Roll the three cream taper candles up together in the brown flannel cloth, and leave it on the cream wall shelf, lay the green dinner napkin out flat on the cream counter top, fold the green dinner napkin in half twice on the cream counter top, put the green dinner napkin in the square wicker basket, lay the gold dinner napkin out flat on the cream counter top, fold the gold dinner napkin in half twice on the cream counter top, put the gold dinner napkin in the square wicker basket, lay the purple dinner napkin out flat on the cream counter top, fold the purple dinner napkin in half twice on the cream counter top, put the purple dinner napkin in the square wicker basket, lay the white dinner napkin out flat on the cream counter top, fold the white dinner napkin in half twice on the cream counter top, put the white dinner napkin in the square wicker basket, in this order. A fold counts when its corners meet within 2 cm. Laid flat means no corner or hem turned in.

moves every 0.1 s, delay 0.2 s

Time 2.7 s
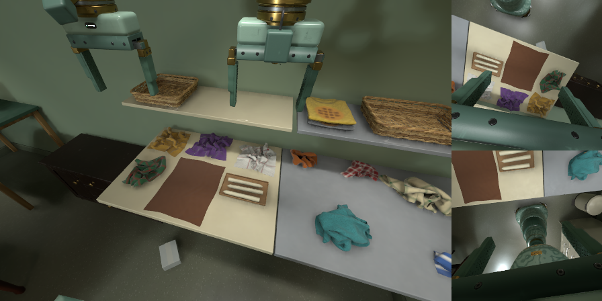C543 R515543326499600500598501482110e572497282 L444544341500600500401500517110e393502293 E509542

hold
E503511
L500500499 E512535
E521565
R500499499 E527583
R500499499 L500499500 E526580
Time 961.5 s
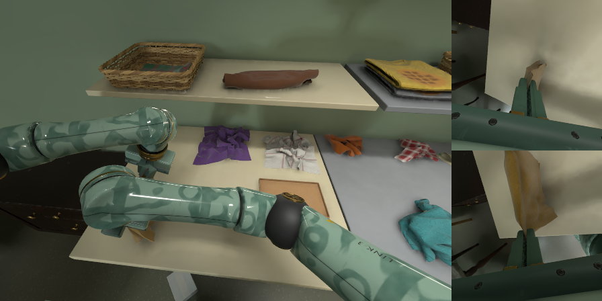C546 R435613298466591522592537490003e523582283 L437614330463593504592537490003e391558301 E506546

hold
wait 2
R500501500 L500501500
R500503500500500501500 L499503500
R499506500 L499505500500500501500
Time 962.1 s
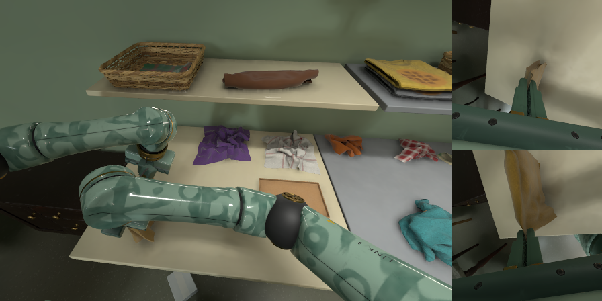C546 R435613298466591522592537490003e523582283 L437614330463593504592537490003e391558301 E506546

R499507499500500501500 L499506499
R498506499 L499506499500500501500
R500505499500500501500 L500505500500500501500
R504503499 L504503499e505506502
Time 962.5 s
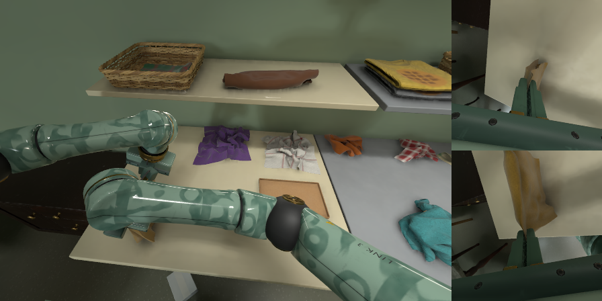C546 R435616298465591522592538490003e524583283 L437616330462592504592538490003e391559300 E506546

R509502499500500501500 L509502499500500501500
R515501498500500501500 L516501498
R520500498500500501500 L520500498501500501500
R522501498500500501500 L522500497
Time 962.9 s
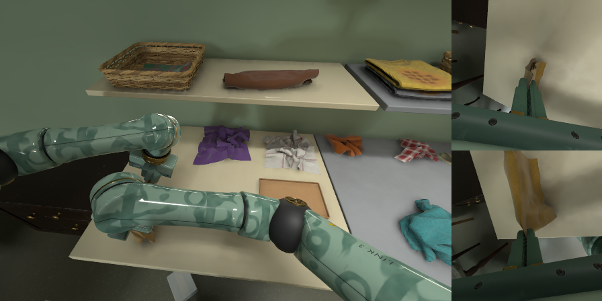C546 R436617298463591522591539490003e526585283 L438618330461592504591539490003e393561301 E506546

R521501498 L521501497500500501500
R519503498 L519502497
R518504498500500501500 L518503498
R517505498 L517504498
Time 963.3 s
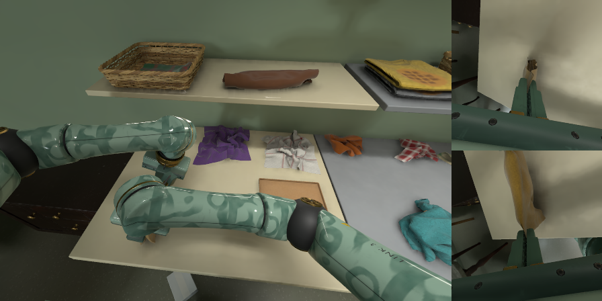C546 R445618297462590522591541490003e535588284 L447619329460591505591541490003e401560306 E506546

R515505498 L516504498500500501500
R511504498 L512504498
R508503499500500501500 L508503499
hold
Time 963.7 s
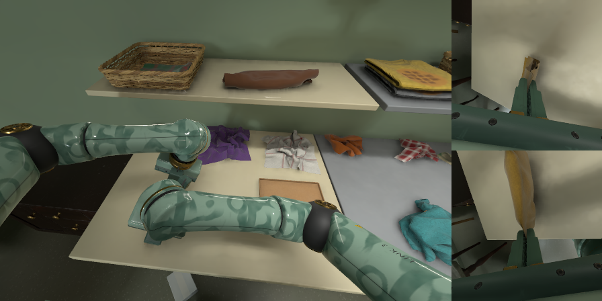C546 R452620296461589522590542490003e543591284 L454620328459591504590541490003e408561309 E506546

R501500499 L501500499
R500499499
hold
hold
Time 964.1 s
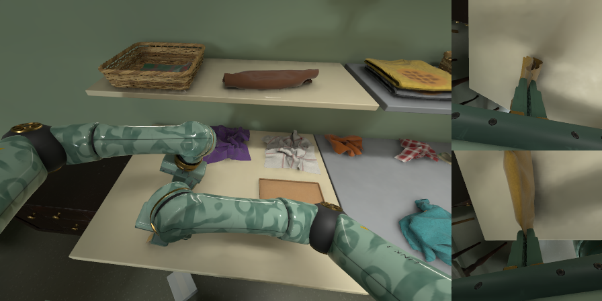C546 R454621296460589522590543490003e545592284 L456621328459591504590542490003e410561309 E506546

hold
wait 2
R503502499 L503502500500500501500
R506505499500500501500 L506505499500500502500
R510509499 L511509498
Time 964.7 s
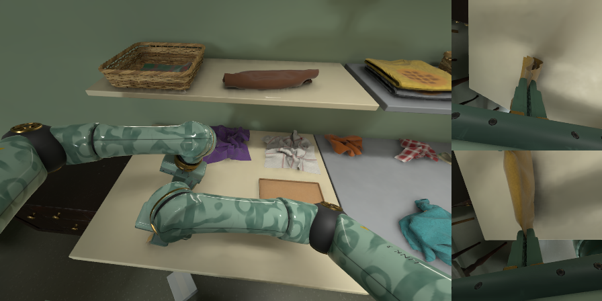C546 R455621296460589522590542490003e545592284 L456622328459591504590542490003e410561309 E506546

R514512499500500502500 L514511498501500501500
R515514498 L514513498501500502500
R514515498500500502500 L514514498
R512515498500500502500 L514515498500500502500
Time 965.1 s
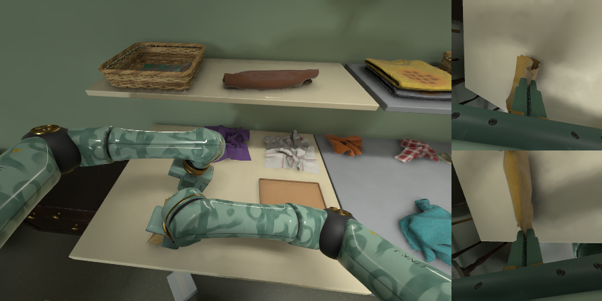C546 R459625296459588522589544490003e550595282 L461626327456590505589544490003e415563310 E506546

R512515498500500502500 L512515499e516514498
R512515498501500502500 L511515499501500502500e515515497
R511516499501500502500 L511515498501501502500
R511516499500500503500 L512516498501501502500
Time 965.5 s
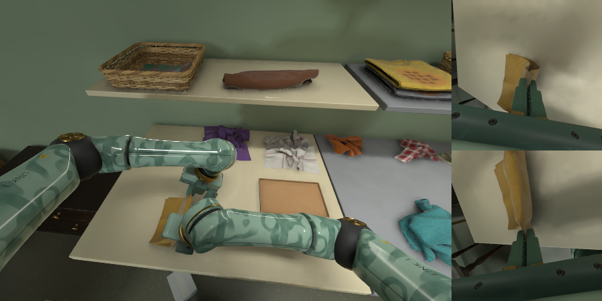C546 R465632295456587522588547490003e558599278 L467633327453588504588547490003e422568310 E506546

R512516499500500503500 L512516498500500502500
R514516498500500503500 L513516498500500503500
R514516498500500503500 L515516498501500503500
R515515498500500503500 L515514498501500503500
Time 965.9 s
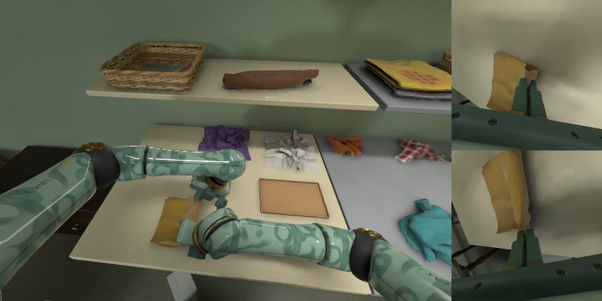C546 R470639295453585523586550491003e565602274 L472640326450587505586550490003e430574309 E506546

R515513498501501504500 L515513498501500503500
R514510498 L515510499501500503500
R514508498500500503500e518498494 L514507498501500503500
R512505498500500503500 L512505498
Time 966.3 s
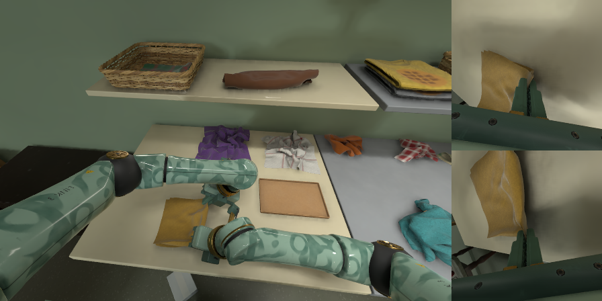C546 R476645294449583524583555490003e574604268 L478646325446584506583555491003e440578307 E506546

R509503499 L509503499500501501500
R504501499500500501500 L505501499500500501500
R501500500
hold
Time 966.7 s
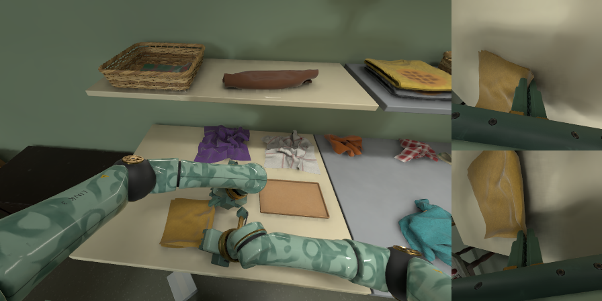C546 R481647293446581524582557491003e580604266 L483648325443582506582557491003e447580305 E506546

L499499500
R500500500500500500512 L499499500500500500512
R500499500 L500498500
R501497500500500500518 L501497500500500500524
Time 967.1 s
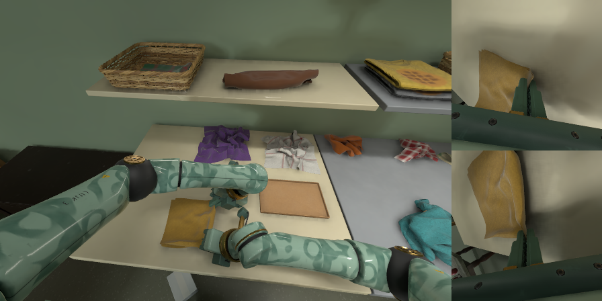C546 R481647293446581524581557491003e581604265 L483648325443582506582557491003e448580305 E506546

R501495499 L501496499
R502496499 L503496499
R505495499500500499500 L505495499500500499500
R508496499500500498500 L508496499500500498500
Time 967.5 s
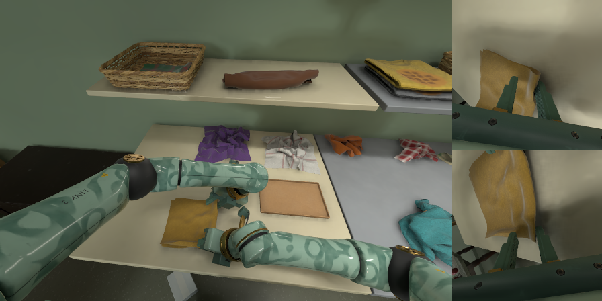C546 R481646293446581524581557491030e581603266 L483647325443582506582557491030e448579306 E506546

R511496499500500497500 L511496498500500497500
R513496499500500496503 L513496498499500496503
R512496499499500495500 L512495499499500495500
R509494499499500495505 L509494499500500495500
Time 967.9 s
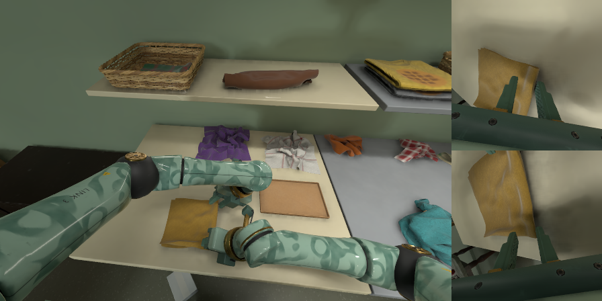C546 R485644293449582524583555490030e584602266 L487645324446584506583554491031e449578306 E506546

R506490500500500493500 L506490501500500493500
R504485503499499490500 L504485504499500491505
R503479506499499489500 L503479507499500489500
R503476508499500488505 L503476508499500488500
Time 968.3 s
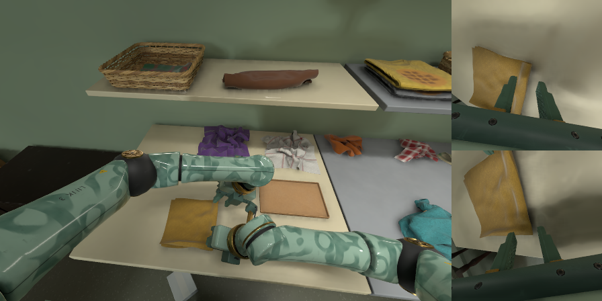C546 R489641293456587523588547490035e584600268 L491642324454589505588546490038e448577307 E506546

R504477509499500487500 L504477508499500488500
R504480509499499487504 L503480508499499488507e482499502
R503486510501495491500 L500486507501495490500
R502490510503489494505 L496490506503490493504
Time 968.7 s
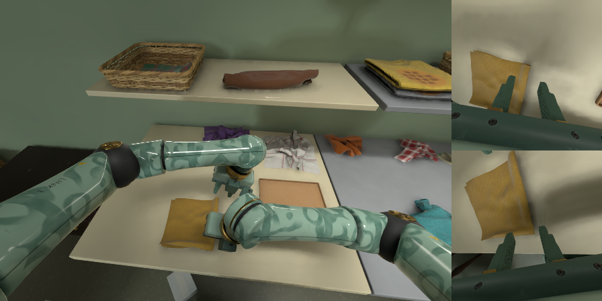C546 R491631296472594521595530490044e578593279 L493632328470595504595530490045e440573309 E506546

R503492510504486496500 L492492506504487494500
R503493511505485496504 L487492507505486493504
R503493511505486496500 L482493507505486493500
R503493511505486496504 L479493507505485493504
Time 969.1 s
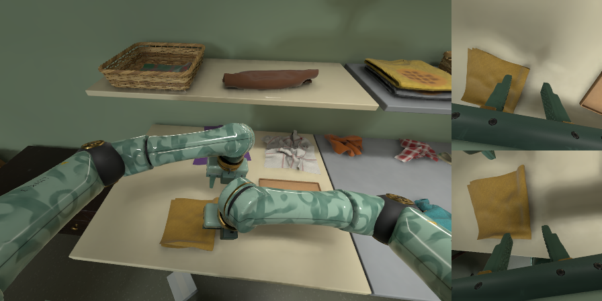C546 R492627301477595521597522507053e575587285 L490628331481598505598519506053e432573310 E506546

R504494512505485496500 L477494507505485493500
R505495512505485496504 L476494508505485493505
R504496512505485496500 L475495507505486494500
R504496512505485496505 L475496507505486494504
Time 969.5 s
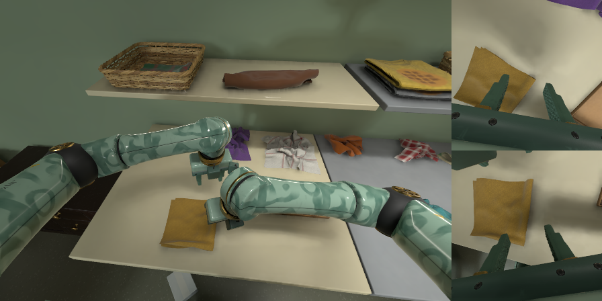C546 R494624306478595523594515530061e576583287 L481625334491599510596506528062e419572308 E506546

R503496511505485496500 L477497506505485493500
R503497511505485496504 L478497506505485493504
R502498510505485496500 L481498504505486493500
R502499510505485496505 L485498503505486493505
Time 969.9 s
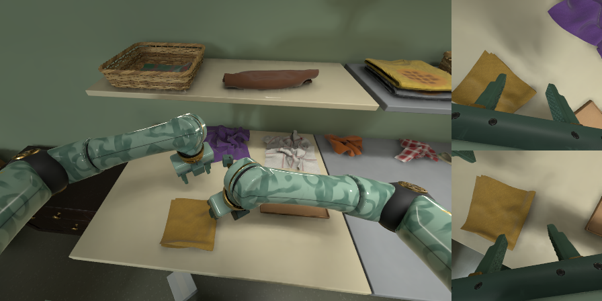C546 R495623311478594525586506551070e578581288 L471623337498599516587494549070e406573304 E506546

R501499510506486496500 L488499502505487494500e484506488
R500500510508487496505 L489500501505487494505
R497501510509487495500 L490502499505487494500
R495502511510487495505 L490502497505487494505
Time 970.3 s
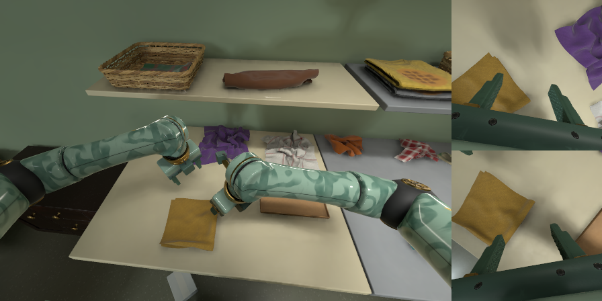C546 R496622315479594528572496569080e578579289 L464623339504597523574481565080e397574299 E506546

R494503511510486496500 L490503496506486494500
R493504511510486496505 L490504495506486494505
R492504511510486495500 L490504494505486494500
R492504510510486495505 L490504494505486494505
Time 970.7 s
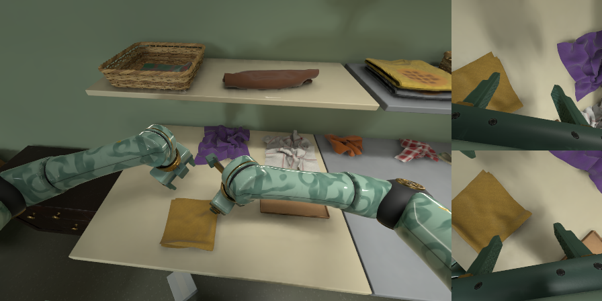C546 R494624320479591537556480581090e577580289 L460624338507594533557469576090e391576293 E506546

R491504510510487496500 L491504493506487494500
R491504509509487496505 L492504493506487494505
R492503508509488496500 L493504493505488495500
R492503508508488496505 L493504494504488495505
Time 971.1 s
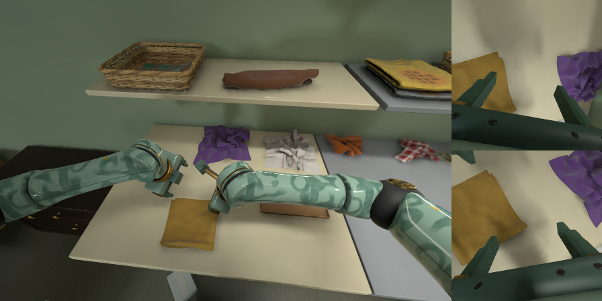C546 R490626325477586545536465586100e574581289 L456626335508590542537458583100e385578287 E506546

R493503507508489497500 L494504495504489495500
R494502506507490497505 L495503496504490495505
R496502503506491497500 L497501496504491496500
R497501502505493498500 L498500497503493497500
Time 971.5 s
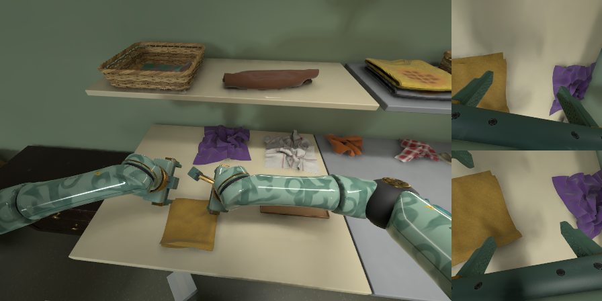C546 R487627329474582551519453586110e573580290 L453627333507587549519451585110e382579282 E506546

R499500501503496499500 L499500499502496499500
hold
L500500500500500500500
hold
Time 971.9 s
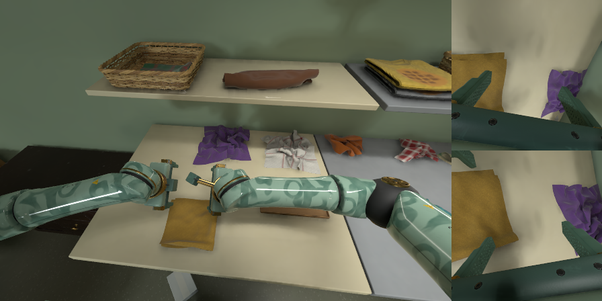C546 R486628330472580553509447584110e573580290 L452628332506585553509447584110e381581280 E506546

hold
L497504503
L494510508
L492517513
L490520515
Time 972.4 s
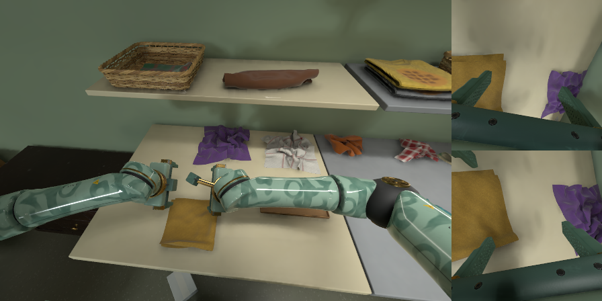C546 R486628330472580553510447584110e573580290 L451629333506585553509447584110e381581280 E506546

L491519514
L493517510
L496514505
L499510501
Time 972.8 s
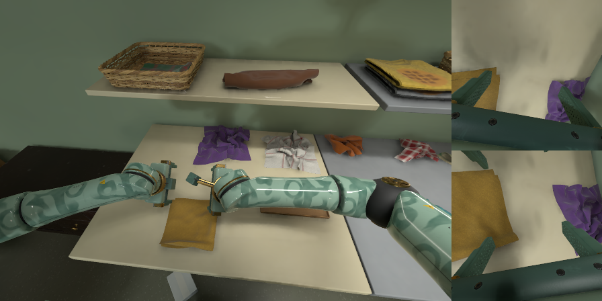C546 R486628330472580553510447584110e573580290 L448637339506585553509447584110e381582278 E506546

L500507500
L500504500
L500502499
hold
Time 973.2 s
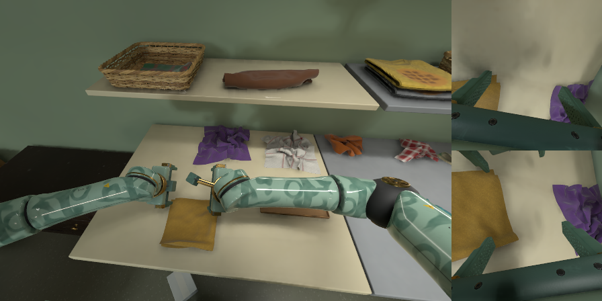C546 R486628330472580553510447584110e573580290 L447642340506585553509447584110e381583278 E506546

hold
L501501500
L502501500
L503501500
L504501500
L505501501
L505501501
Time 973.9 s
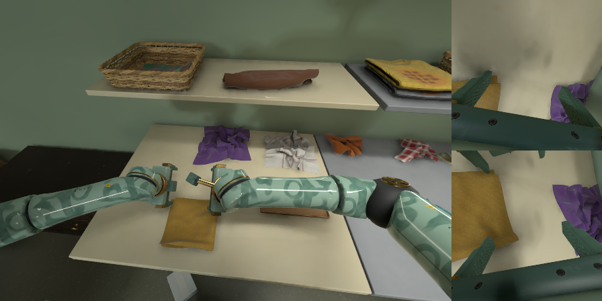C546 R486628330472580553510447584110e573580290 L448642340506585553510447584110e382584278 E506546

L505501501
L505501501
hold
L502501501
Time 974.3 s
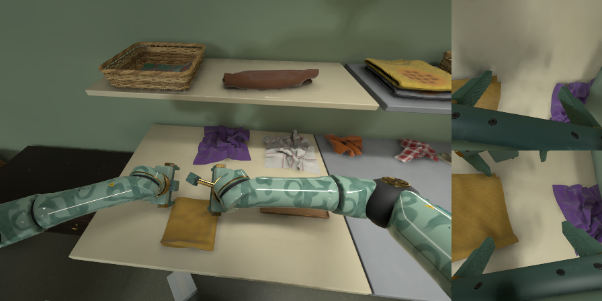C546 R486628330472580553510447584110e573580290 L449642341506585553510447584110e383584279 E506546

L502501500
hold
L501501500
hold
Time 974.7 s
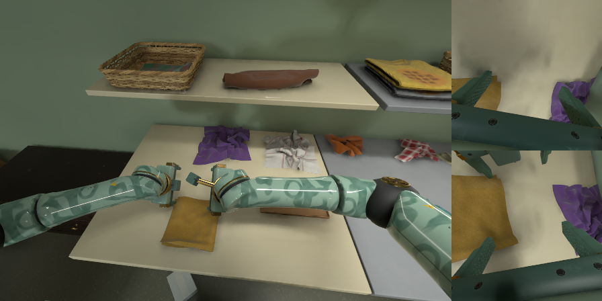C546 R486628330472580553510447584110e573580290 L450642341506585552510447584110e384585280 E506546

hold
L501501500
L502501500
L503501500
L503501500
L503501500
L504501500
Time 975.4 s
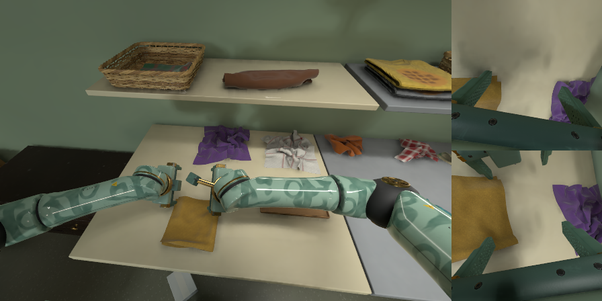C546 R486628330472580553510447584110e573580290 L451642341506585553510447584110e384585280 E506546

hold
L502501500
hold
hold
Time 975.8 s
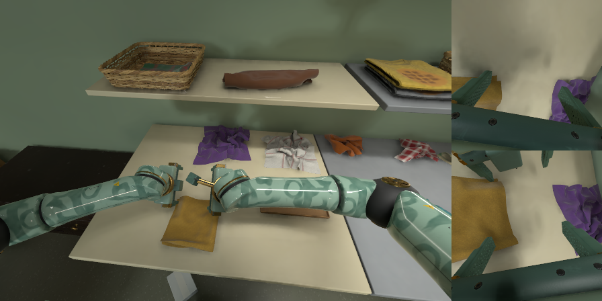C546 R486628330472580553510447584110e573580290 L452642341506585553510447584110e385586280 E506546

R499501501 L501499500
R497502502 L501497500
R495504503 L501496501
R494505505 L501495500
R493507506 L503496499
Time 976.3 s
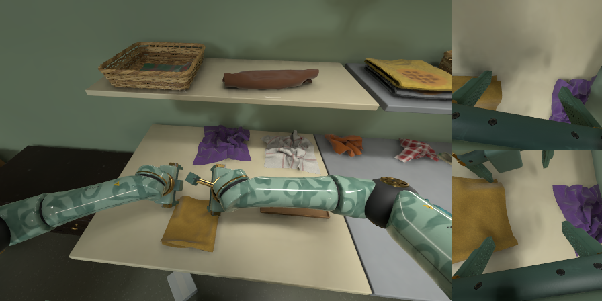C546 R486628330472580553510447584110e572580290 L452641341506585553510447584110e385586280 E506546

R491508507 L505498499
R491509508 L506500499
R492509508 L505500499
R492509507 L504501499
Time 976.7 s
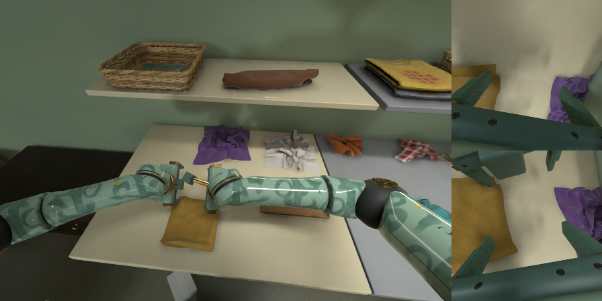C546 R482631333472580553510447585110e568581290 L454640341506585553510447584110e386586281 E506546

R493508506 L502503500
R495507504 L500504500
R497507502 L500503499
R498506501 L500502499
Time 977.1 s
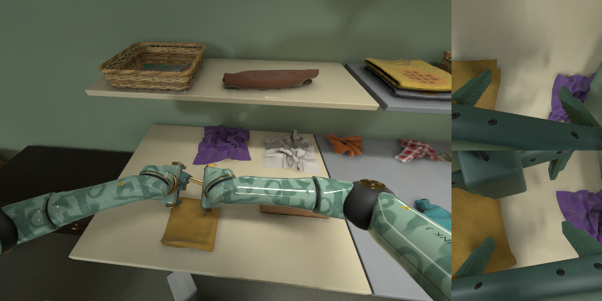C546 R479635336472580553510447584110e564583290 L455641341506585553509447584110e387587281 E506546

R499506500
R500505500
R500505500
R500504500
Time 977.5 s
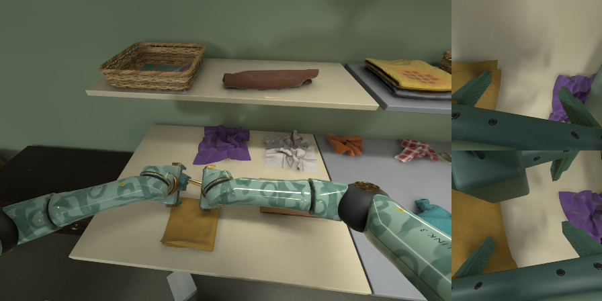C546 R478639337472580553510447584110e562584290 L455641341506585553509447584109e387587281 E506546

R500502499
R500501499
hold
hold
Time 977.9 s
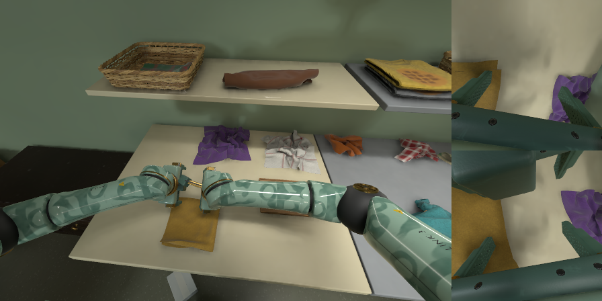C546 R478640337472580553510447584110e562585289 L455641341506585553509447584109e387587281 E506546

R500497500 L500498500
R500493500 L500494500
R500488500 L500489500
R501485499 L500486499
R504485496 L498484495
